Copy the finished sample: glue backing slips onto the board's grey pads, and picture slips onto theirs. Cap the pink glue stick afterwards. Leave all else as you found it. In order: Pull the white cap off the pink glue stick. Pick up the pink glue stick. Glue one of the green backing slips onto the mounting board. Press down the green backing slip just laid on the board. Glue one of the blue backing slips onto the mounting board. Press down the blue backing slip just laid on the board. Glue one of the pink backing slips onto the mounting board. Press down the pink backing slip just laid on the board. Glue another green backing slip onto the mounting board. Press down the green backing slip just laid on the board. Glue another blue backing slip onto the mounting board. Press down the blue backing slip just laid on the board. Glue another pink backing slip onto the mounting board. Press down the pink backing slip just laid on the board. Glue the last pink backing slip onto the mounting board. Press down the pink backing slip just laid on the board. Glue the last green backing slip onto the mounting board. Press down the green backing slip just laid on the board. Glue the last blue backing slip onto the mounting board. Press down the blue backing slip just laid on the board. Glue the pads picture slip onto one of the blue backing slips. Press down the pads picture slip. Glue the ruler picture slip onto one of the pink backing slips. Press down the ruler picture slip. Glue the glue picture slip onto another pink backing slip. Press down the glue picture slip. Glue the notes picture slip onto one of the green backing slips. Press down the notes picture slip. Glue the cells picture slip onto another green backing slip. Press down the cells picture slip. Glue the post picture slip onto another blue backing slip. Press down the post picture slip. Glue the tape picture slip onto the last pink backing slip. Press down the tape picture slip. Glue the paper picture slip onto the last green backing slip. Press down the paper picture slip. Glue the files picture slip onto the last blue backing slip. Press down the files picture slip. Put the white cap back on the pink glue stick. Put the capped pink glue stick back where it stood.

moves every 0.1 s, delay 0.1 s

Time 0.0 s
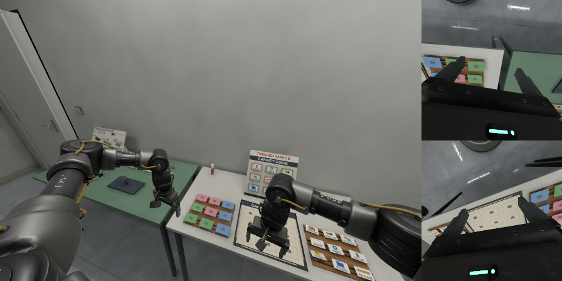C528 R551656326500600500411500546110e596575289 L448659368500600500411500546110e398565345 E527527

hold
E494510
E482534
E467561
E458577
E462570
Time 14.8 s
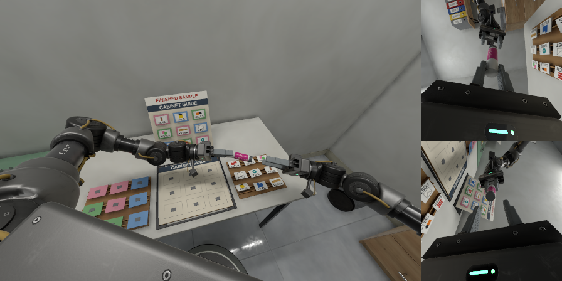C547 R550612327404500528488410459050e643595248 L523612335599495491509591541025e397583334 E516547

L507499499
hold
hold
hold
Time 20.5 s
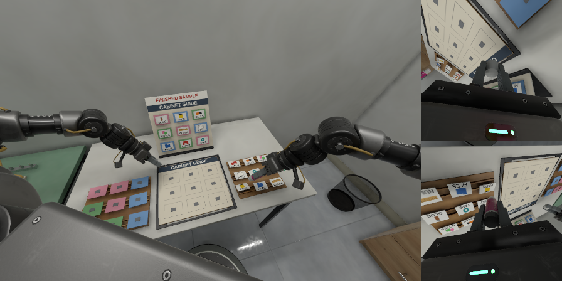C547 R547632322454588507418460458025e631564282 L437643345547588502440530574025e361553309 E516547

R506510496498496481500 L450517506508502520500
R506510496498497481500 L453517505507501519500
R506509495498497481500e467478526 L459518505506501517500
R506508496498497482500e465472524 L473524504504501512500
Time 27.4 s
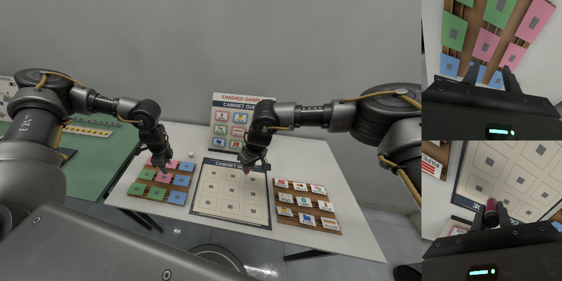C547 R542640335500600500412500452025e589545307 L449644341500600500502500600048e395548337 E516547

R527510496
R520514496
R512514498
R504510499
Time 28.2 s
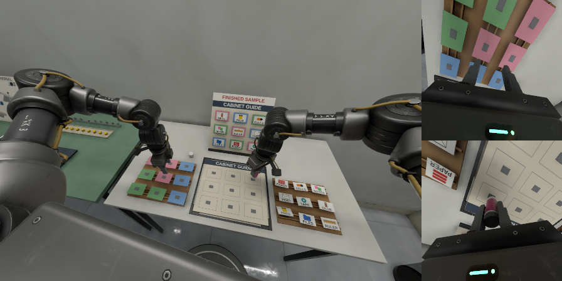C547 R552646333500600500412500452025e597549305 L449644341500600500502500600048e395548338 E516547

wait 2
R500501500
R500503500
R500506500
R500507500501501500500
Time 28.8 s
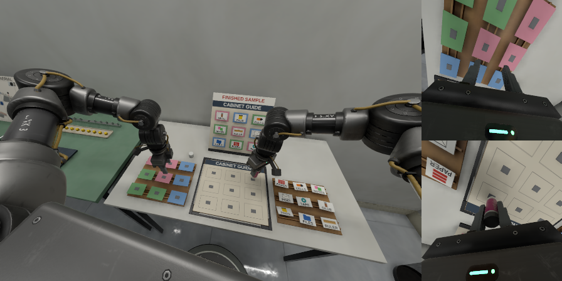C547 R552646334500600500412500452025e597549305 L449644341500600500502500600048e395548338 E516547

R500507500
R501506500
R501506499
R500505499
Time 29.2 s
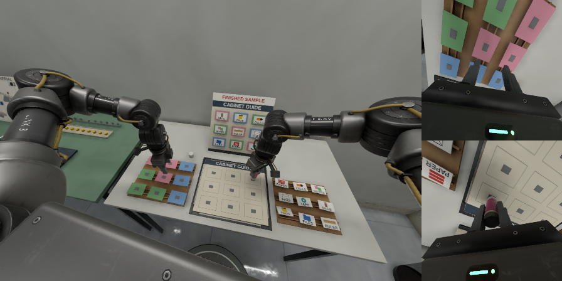C547 R552649334500600501412500453025e597551305 L449644341500600500502500600048e395548338 E516547

R500505500
R500505500
R500506500
R500500500
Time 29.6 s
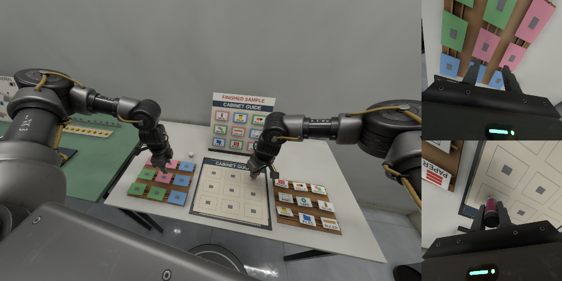C547 R552650334500600500412500453025e597552305 L449644341500600500502500600048e395548338 E516547

hold
hold
hold
hold
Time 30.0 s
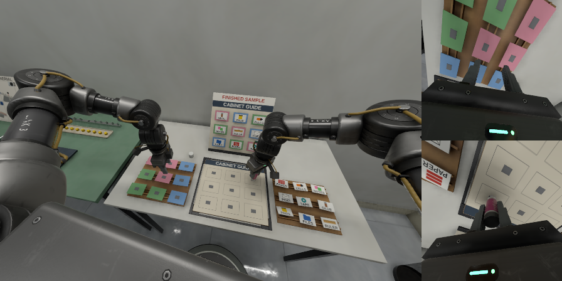C547 R552650334500600500412500453025e597552305 L449644341500600500502500600048e395548337 E516547

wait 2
R500501500
hold
R500500499
R500494496
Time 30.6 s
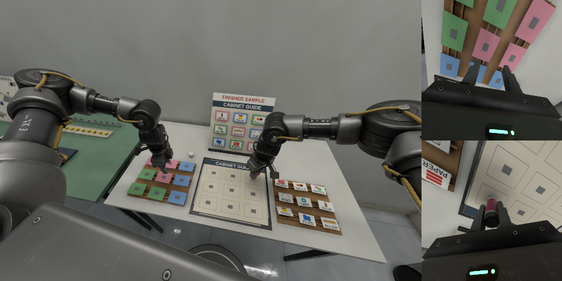C547 R552650334500600501412500453025e597552305 L449644341500600500502499600048e395548338 E516547

R499487490
R497487477
R494493464
R493500458
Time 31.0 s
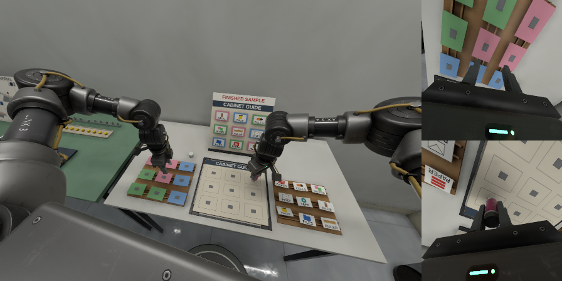C547 R551647328500600501412501453025e599550304 L449644341500600500502500600048e395548337 E516547

R493503462
R495509475e501507500
R497513487e499507502
R499511495
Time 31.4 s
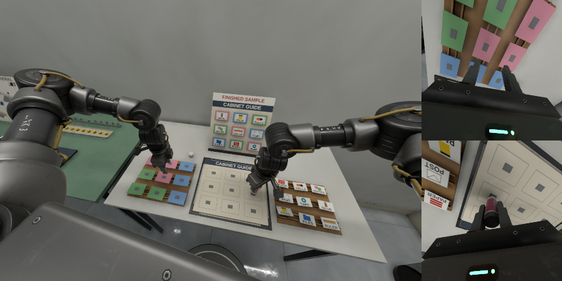C547 R548649316500600501412501453025e601552304 L449644341500600500502500600048e395548338 E516547

R500504498
R500494496
R499487490
R496486478
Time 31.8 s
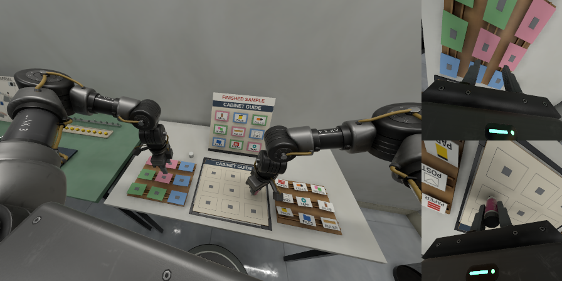C547 R548649315500600501412500453025e601553303 L449644341500600500502500600048e395548338 E516547

R493492465
R492499459
R493504462
R496509474
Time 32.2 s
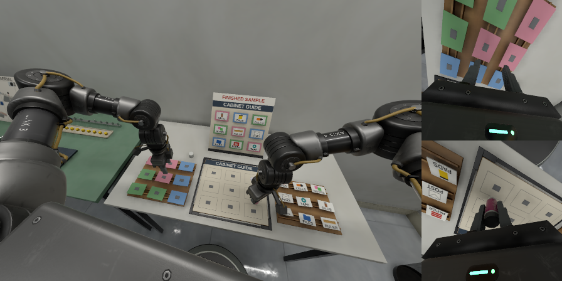C547 R546647303500600501412501453025e601552304 L449644341500600500502500600048e395548338 E516547

R498513487
R499511495
R499504499
R494493501
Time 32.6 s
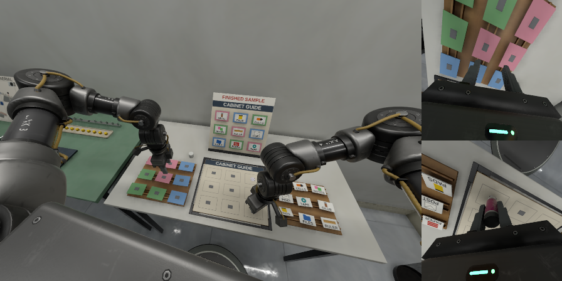C547 R545650297500600501412500453025e599556304 L449644341500600500502500600048e395548338 E516547

R486486503e486485505
R471487506
R457493508
R448499509
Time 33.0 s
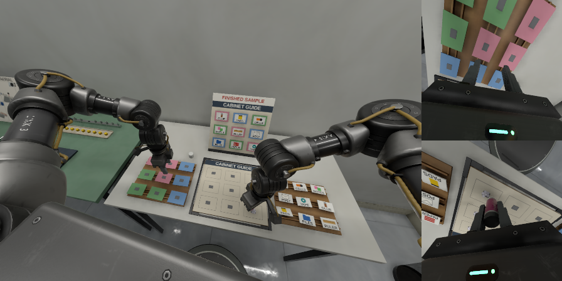C547 R538647299500600501412500453025e594553306 L449645341500600500502500600048e395549338 E516547

R451502509
R465508506
R482514503
R494512501
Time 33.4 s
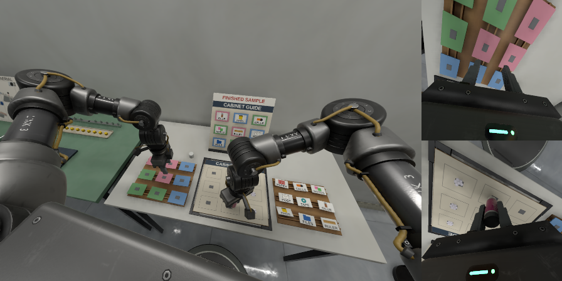C547 R522649302501600500412501453025e577555310 L449645341500600500502500600048e395549338 E516547

R499504500
R500491500
R500480500e501480500
R500470501e502468500
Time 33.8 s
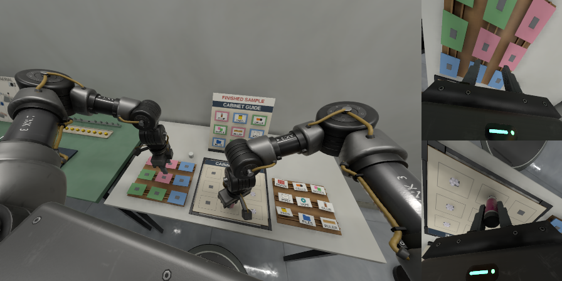C547 R521649302500600501412500453025e575557310 L449645341500600500502500600048e395549338 E516547

R500469500e497459498
R501478500e498469498
R501490499
hold
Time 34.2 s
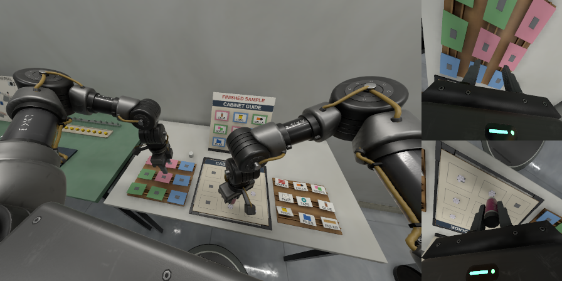C547 R521639302500600501412501453025e575543310 L449644341500600501502499600048e395548338 E516547

R500500500
hold
R505500499 L495500496500501500515
R516499498 L485502490
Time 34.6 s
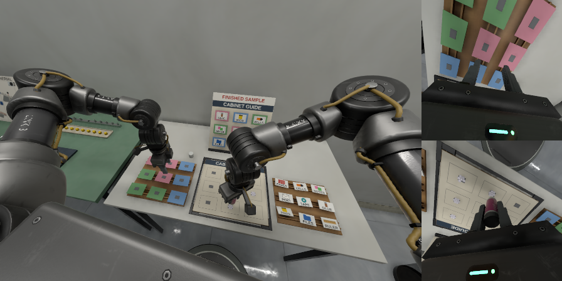C547 R521639302500600501412500453025e575543310 L449644341500600500502500600048e395548337 E516547

R530499497 L471504483500503500500
R543499496 L459506476500504500500
R552499495 L452506471500505500500
R556499494499500500500e555495482 L449507469500505500500
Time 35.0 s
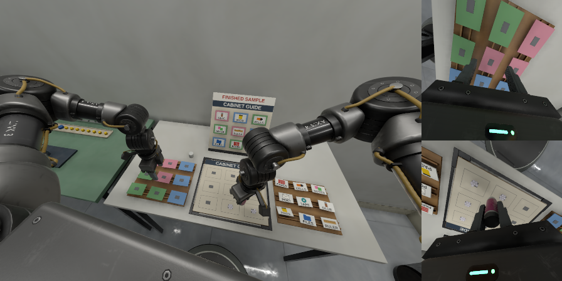C547 R533639301500600501412500453025e584542308 L438646335501600500506500600063e385550332 E516547

R557499494 L450509470500505501500e454507458
R558499494 L452512472500505501500
R557498494 L463516478500504501500
R559500494 L476521485
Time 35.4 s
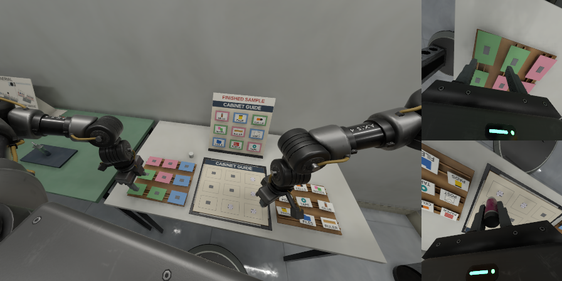C547 R554639299500600500412500453025e606541301 L419650324500600501513499599063e368553317 E516547

R558499495 L490518493
R559499495 L497510498
R558499495e547497456
R558499494e544497453 L500500500
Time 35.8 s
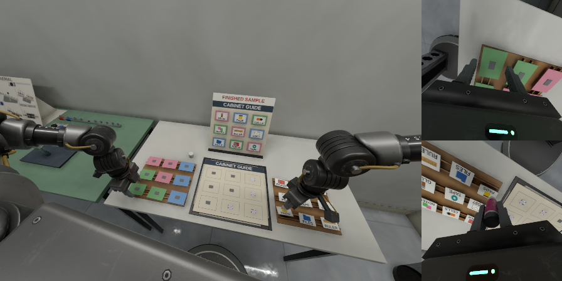C547 R576638296499600500412499453025e626541286 L415656321500600500514500599063e363557311 E516547

R555499494e538498454
R553498495
R546499495
R536499497
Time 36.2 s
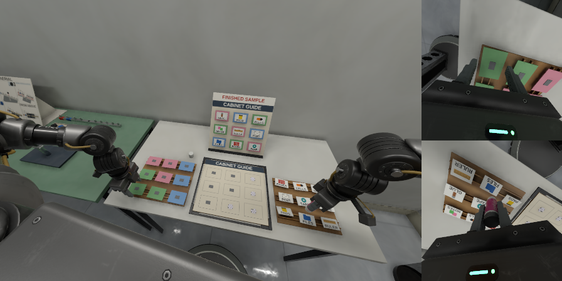C547 R596638294499600500412499453025e641540269 L415655322500600500514500599063e363557311 E516547

R522500498
R510500499
hold
R500499500500499500500
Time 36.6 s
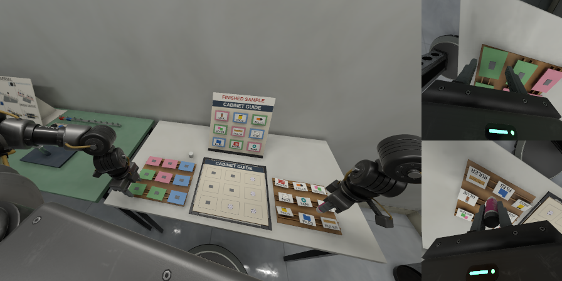C547 R604638293500600500412500453025e647541260 L415655322500600500514500599063e363557311 E516547

hold
hold
L502505500499501499500
L503510501
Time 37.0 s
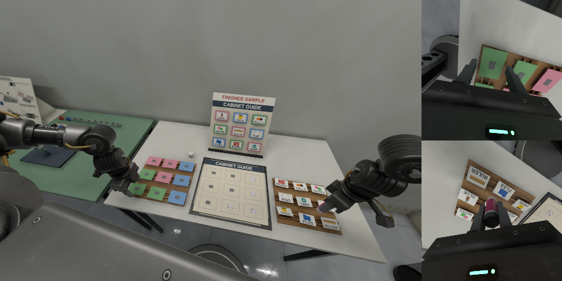C547 R604637293500600500412500452025e647541260 L415655322500600500514500599063e363557311 E516547

L502510501
L501505501
hold
hold
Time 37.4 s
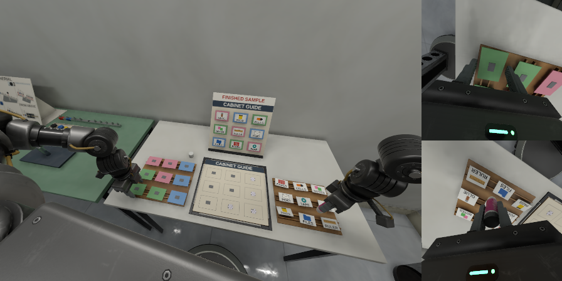C547 R604637293500600500412500452025e647541260 L416658322500600499515501599063e364558312 E516547

hold
hold
L500500500500500500484
hold
hold
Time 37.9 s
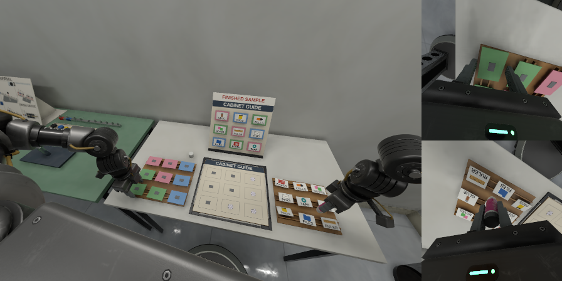C547 R604637293500600500412500452025e647541260 L416658322500600499515501599060e364558312 E516547

hold
L501494500
L503483500
L512477501
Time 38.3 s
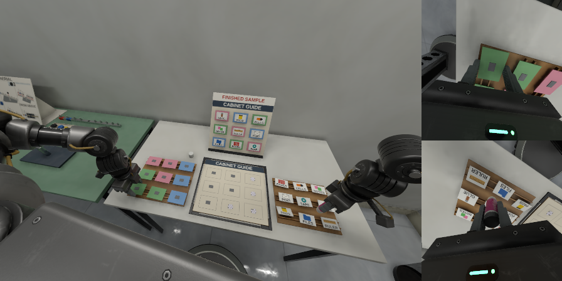C547 R604637293500600500412500452025e647541260 L416657322500600499515500599051e364558312 E516547

L527480503e521489525
L543489504e539490544
L555495506500501500500
L561499506500501500500
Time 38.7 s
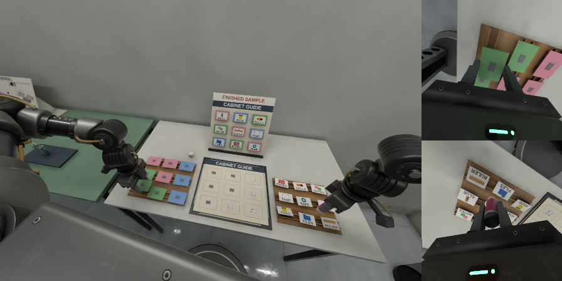C547 R604637293500600500412500452025e647541260 L427651323500600500515500599051e371554320 E516547

L563499506500501500500
L562500505
L561500505
L562500505500501500500e569499529
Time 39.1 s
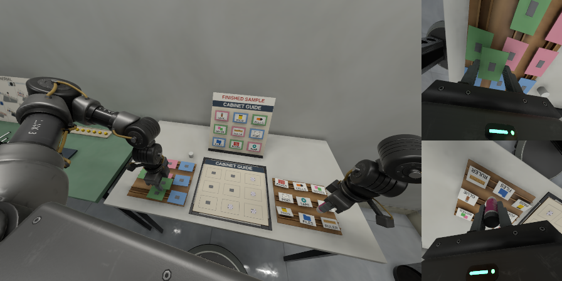C547 R604637293500600500412500452025e647541260 L450651325500600500516500599051e395554338 E516547

L562500505e569498523
L562500506e566498518
L562500506
L561499506
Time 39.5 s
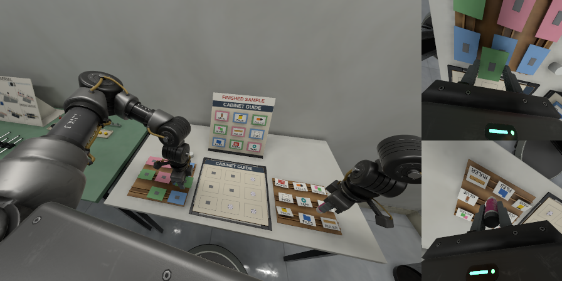C547 R604638293500600500412500452025e647541260 L473651327499600500517501599051e421554347 E516547

L561499505500501499500
L561500505
L562500506e557500497
L562500506501501500500
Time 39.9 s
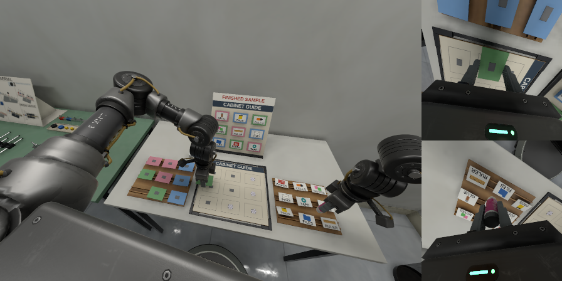C547 R604638293500600500412500452025e647541260 L496651329500600499517501598051e443555348 E516547

L562499506
L563499505
L561500506
L561500506
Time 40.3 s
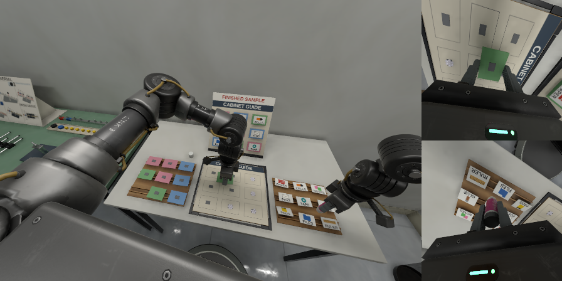C547 R604637293500600500412500452025e647541260 L520650331499600500518500598051e465555345 E516547

L562500506e554502476
L559502505501501499500e554501474
L554506505
L541512504
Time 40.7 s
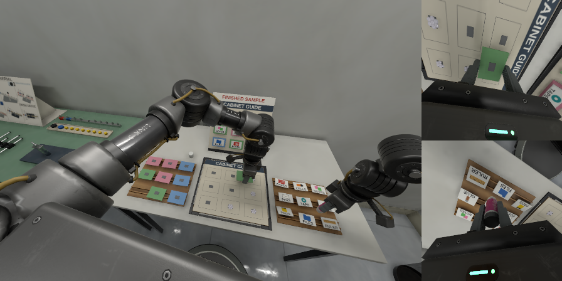C547 R604637293500600500412500452025e647541260 L542651333500600500519500598051e485556336 E516547

R499500500 L525519502
R499500500 L510518502
L502512501500500500500
hold
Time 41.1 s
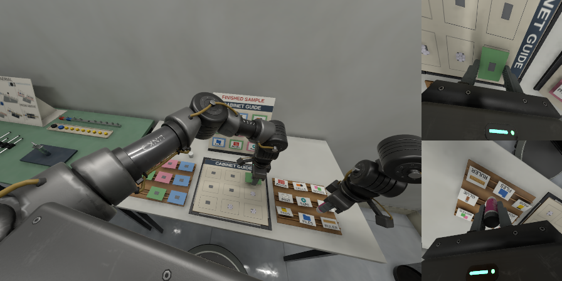C547 R604638293500600500412500452025e646541260 L551657333500600500519500598051e496561328 E516547

hold
hold
hold
hold
L499503501
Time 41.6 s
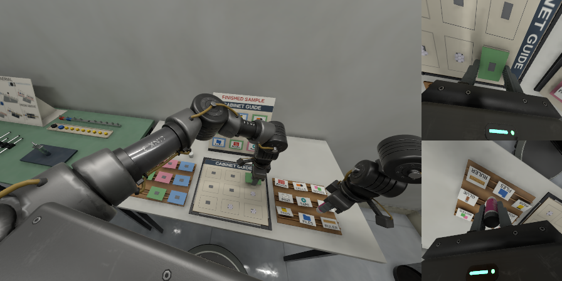C547 R604638293500600500412500452025e647541260 L551658333500600500519500598051e497562328 E516547

L500506501
L500509501
L501508500
hold
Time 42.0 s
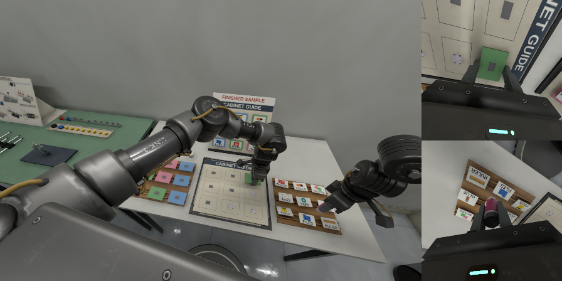C547 R604638293500600500412500452025e647541260 L551660334500600500519500598051e497563328 E516547

L501503500500500500512
hold
hold
hold
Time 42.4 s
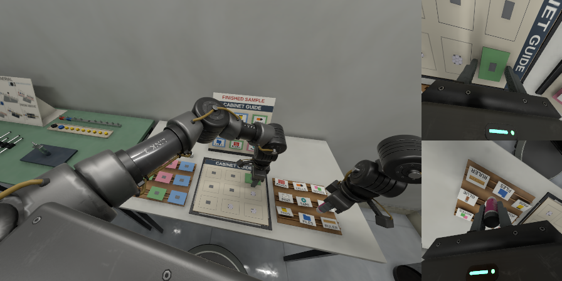C547 R604638293500600500412500452025e647541260 L552660334500600500519500598063e498564328 E516547

hold
hold
hold
L500494498499500500500
L500487494498500499500
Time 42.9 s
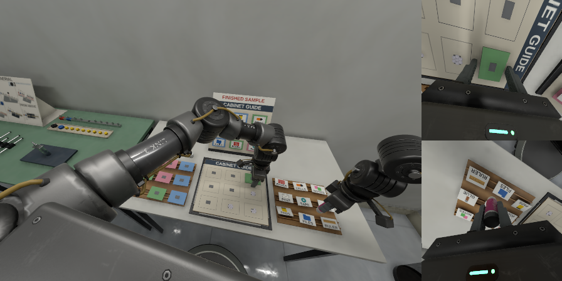C547 R604638293500600500412500452025e647541260 L552660334500600500519500598063e498564328 E516547

L499484483493500498500
L498489474490500497500
L498496475490500498500
L499502484493500498500
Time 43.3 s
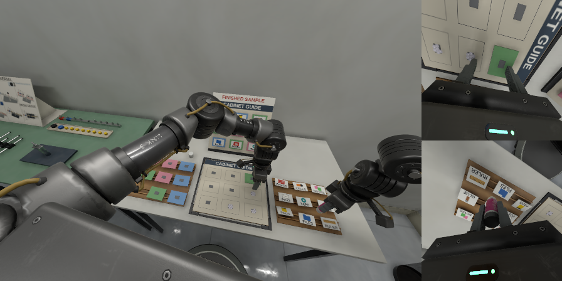C547 R604638293500600500412500452025e647541260 L551656327502600491519508598063e494562330 E516547

L499509493
L500513498
L500510499
hold
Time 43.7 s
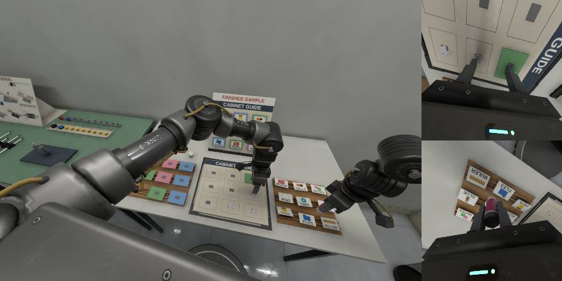C547 R604638293500600500412500452025e647541260 L551658324503599488519511598063e493564331 E516547

L500507500
hold
hold
L499496500
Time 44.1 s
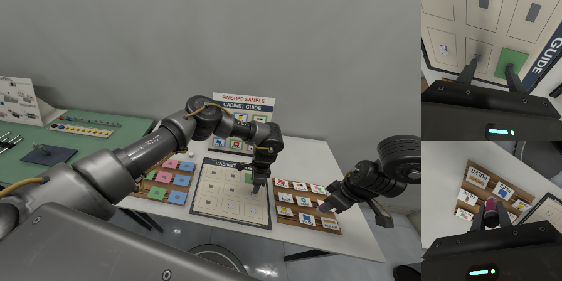C547 R604638293500600500412500452025e647541260 L551658325504599489519510598063e493564331 E516547

L497485501
L487478505e486481512
L474479509500500501500
L458487513501500501500
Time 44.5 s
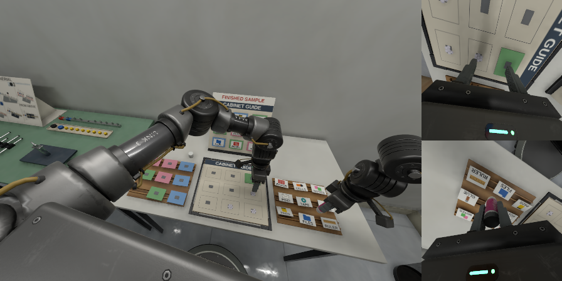C547 R604638293499600500412499452025e646541260 L548653325503599488519512597063e490561332 E516547

L448494516502500501500
L443499519502500501500
L442500520502500501500
L443500519502500501500
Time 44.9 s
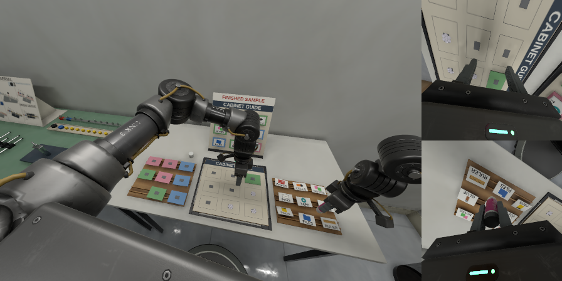C547 R604638293500600500412500452025e647541260 L530651332502600490519509598063e475557341 E516547

L442500518502500501500e447494514
L442500518502500501500e448493511
L441500519502500501500e447492508
L443500518502500501500e449493506
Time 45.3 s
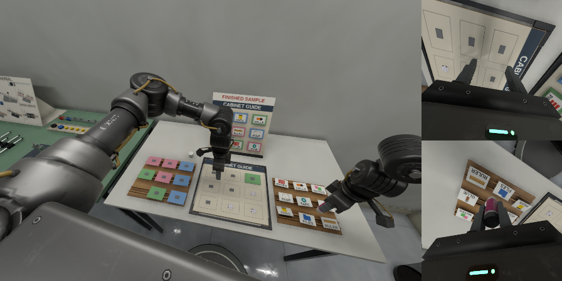C547 R604637293500600500412500452025e647541260 L508650339501600493519506598063e455555347 E516547

L442500519502500501500e448492502
L442500518502500501500
L443500518502500501500
L447502517502500501500
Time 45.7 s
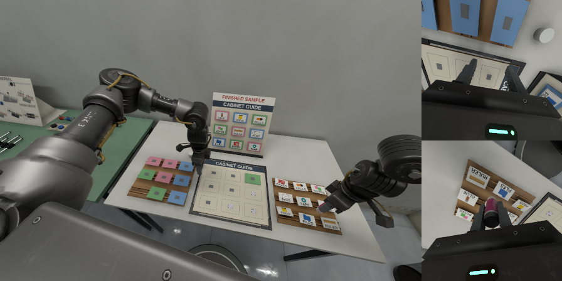C547 R604637293500600500412500452025e647541260 L486650346501600496519504598063e435553348 E516547

L452504516502500501500
L465510511
L479515506
L492513502
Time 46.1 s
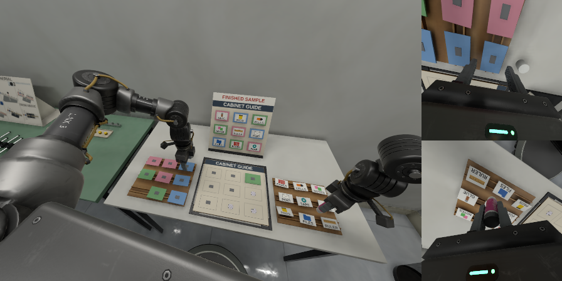C547 R604637293500600500412500452025e647541260 L470653351500600498519502598063e419553346 E516547

L498506501
hold
hold
hold
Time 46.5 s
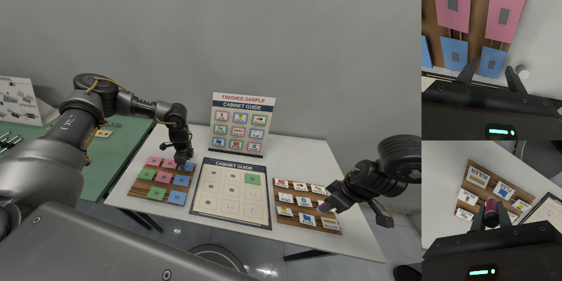C547 R604637293500600500412500452025e647541260 L469655352500600498519502598063e417555346 E516547

hold
L501506499502500500500
L502510499
L502510499502500500500
hold
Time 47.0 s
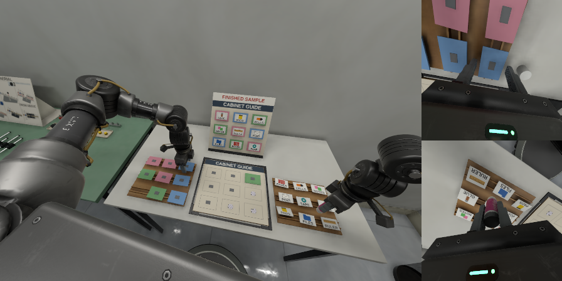C547 R604637293500600500412500452025e647541260 L469657351500600500519500598063e418556346 E516547

hold
L500500499
hold
hold
L500500500500500500484
